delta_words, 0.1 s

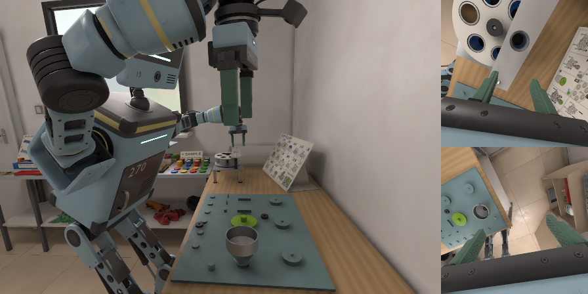R 31 24 363, 0 100 0, -29 0 -96, 110. L 100 281 1361, 1 100 0, 99 -1 16, 58. Base. Camera 517, -1 21 98, 100 4 0

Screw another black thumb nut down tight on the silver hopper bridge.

R right 0 L right 6 near 52 ccw 8 close 2 B500500500
